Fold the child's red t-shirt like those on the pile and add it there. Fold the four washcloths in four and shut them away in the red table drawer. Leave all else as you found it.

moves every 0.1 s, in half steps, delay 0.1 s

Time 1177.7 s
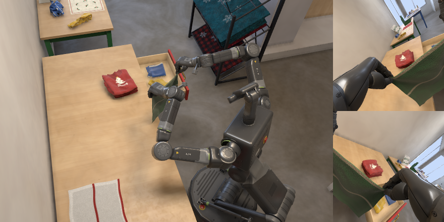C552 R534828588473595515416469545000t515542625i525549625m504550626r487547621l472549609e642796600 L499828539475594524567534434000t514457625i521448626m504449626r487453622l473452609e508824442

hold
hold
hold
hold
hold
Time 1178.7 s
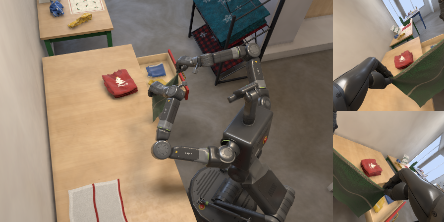C552 R535828588473595515416469545000t515542625i525549625m504550626r487547621l472549609e642796600 L499828539476594524567534434000t514457625i521448626m504449626r487453622l473452609e508824442

hold
hold
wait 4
R486496487500502500500 L481496491500502500500
R468494477499506498500 L458494483500506500500
R445492461499510498500 L426492472499510498500
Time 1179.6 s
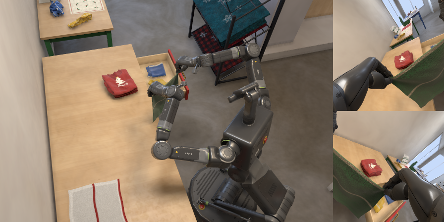C552 R533828587473595515416469546000t515542625i525549625m504550626r487547621l472549609e641796600 L497828539476594524566534434000t514457625i521448626m504449626r487453622l473452609e508825441

R431490450499514498500 L408490466499512498500
R428490445499516498500e409474444 L402490462499514498500
R431490445499516498500e415478441 L407492464498514501500
R438492448499516498500e418484439 L414492467498514501500
R443492450497514499500e424492440 L420490470498514501500
